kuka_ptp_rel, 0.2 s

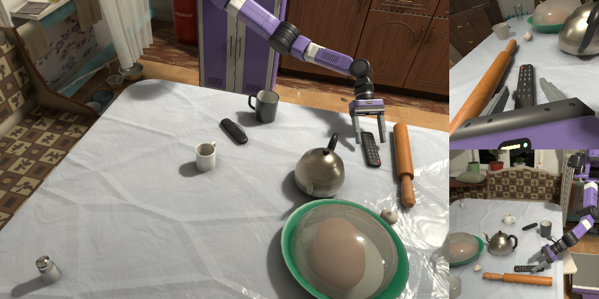R joints -91 57 42 45 103 54 55, 670 723 34, 77 29 -56, 35 -93 0, 78. Torso joints 311. Camera 1710 479 877, -69 -19 -70, -28 96 2

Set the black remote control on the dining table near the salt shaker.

PTP_REL {A1 2.07, A2 0.77, A3 -0.77, A4 -4.39, A5 -1.57, A6 -1.35, A7 3.05}
